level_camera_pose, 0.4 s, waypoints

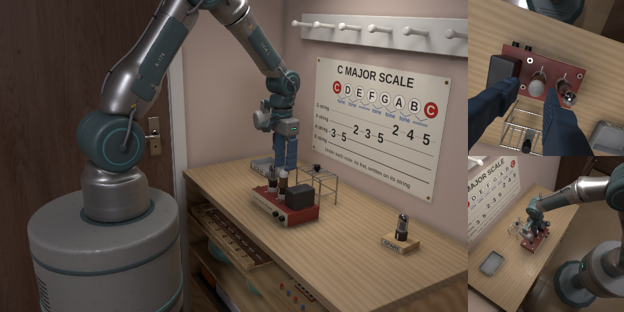R 140 467 1235, 0 100 0, -48 0 88, 40. Base. Camera 1483, 0 34 94, 100 1 0
R535617559500600500452500588040 B500500500

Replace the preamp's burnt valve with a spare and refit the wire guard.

R536625558501600500453500588037
